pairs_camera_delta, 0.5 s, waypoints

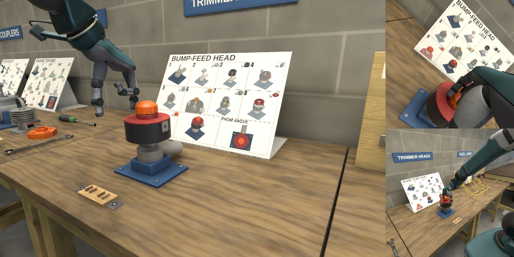R -154 -47 520, 3 96 28, 63 -23 74, 48, tips 16 0 124, 17 82 126, 6 44 74. Base. Camera 263, -2 -96 -29

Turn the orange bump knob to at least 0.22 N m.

position x=+2 y=-2 z=+8 rotation rx=+0.1 ry=-0.1 rz=+0.1 grip=+7 thumb thumb_x=+0 thumb_y=+0 thumb_z=+0 index index_x=-1 index_y=+15 index_z=-1 middle middle_x=+0 middle_y=+0 middle_z=-1 | base forward=+0 left=+0 turn_left=+0.0
